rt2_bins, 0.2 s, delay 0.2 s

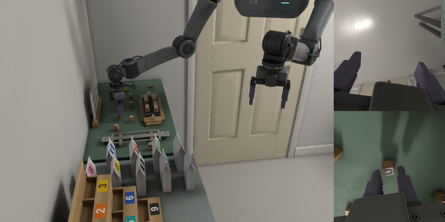R 364 -654 45, 0 0 -100, -74 -68 0, 28. L 565 29 291, 0 0 -100, 0 -100 0, 94. Base. Camera 1543 -15 773, -83 -27 -48, -30 95 -2

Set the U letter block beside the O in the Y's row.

0 128 129 128 128 128 128 231 128 128 128 128 128 128 0 128 128 128
